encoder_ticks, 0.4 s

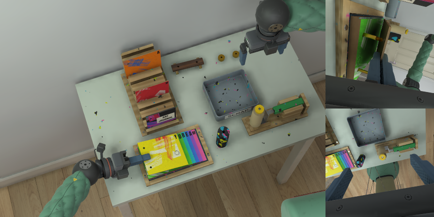R joints 101 40 -78 117 -74 103 -101, 634 -92 362, 0 0 -100, 0 -100 0, 110. L joints 81 84 -110 121 -13 46 -21, 535 314 64, 3 -97 -24, 1 -24 97, 2. Torso joints 614. Base. Camera -30 371 1708, 40 -9 -91, -30 -95 -4
3196,2505,1159,3374,1205,3217,899,110,2965,3007,795,3420,1903,2572,1808,2,614,0,0,2048

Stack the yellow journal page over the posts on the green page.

3197,2505,1159,3374,1206,3218,899,110,2965,2988,751,3395,2001,2602,1700,16,613,0,0,2048
